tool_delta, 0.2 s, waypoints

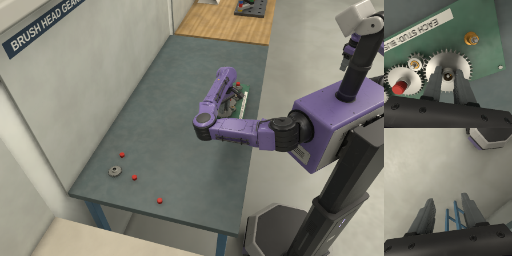R 797 882 1320, 0 100 0, -82 0 -57, 50. L 149 1006 1131, 0 100 0, -76 0 -65, 25. Base. Camera 1063, -1 71 70, 100 1 0

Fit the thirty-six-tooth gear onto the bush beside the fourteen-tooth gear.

R500500500 L500500505500500500475 B500500500
